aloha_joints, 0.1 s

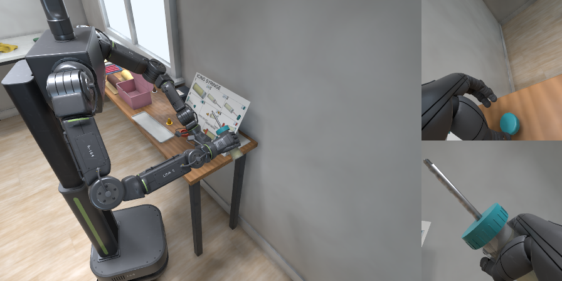R joints 3 40 -18 102 3 -2 66, 569 -218 1103, 63 56 -54, 72 -17 67, 0, tips 14 30 102, 18 47 103, 4 35 98, -10 41 100, -23 55 91. L joints 56 12 -98 77 33 -39 45, 482 -83 919, -1 1 -100, -71 71 1, 46, tips 13 -10 105, 20 -69 105, 6 -69 105, -8 -34 56, -17 -33 50. Torso joints 929. Base. Camera 283 -918 1725, 21 74 -64, 96 -27 0
[0.977, 0.203, -1.718, 1.340, 0.572, -0.685, 0.777, 0.57, 0.013, -0.010, 0.105, 0.020, -0.069, 0.105, 0.006, -0.069, 0.105, -0.008, -0.034, 0.056, -0.017, -0.033, 0.050, 0.055, 0.692, -0.322, 1.774, 0.055, -0.040, 1.157, 0.00, 0.014, 0.030, 0.102, 0.018, 0.047, 0.103, 0.004, 0.035, 0.098, -0.010, 0.041, 0.100, -0.023, 0.055, 0.091, 0.929, 0.000, 0.000, 0.000]

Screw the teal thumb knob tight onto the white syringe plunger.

[0.977, 0.204, -1.718, 1.341, 0.572, -0.685, 0.778, 0.58, 0.013, -0.010, 0.105, 0.020, -0.069, 0.105, 0.006, -0.069, 0.105, -0.009, -0.034, 0.056, -0.017, -0.033, 0.050, 0.058, 0.690, -0.325, 1.779, 0.053, -0.050, 1.155, 0.00, 0.014, 0.052, 0.093, 0.017, 0.038, 0.101, 0.004, 0.034, 0.098, -0.010, 0.040, 0.100, -0.023, 0.053, 0.091, 0.929, 0.000, 0.000, 0.000]
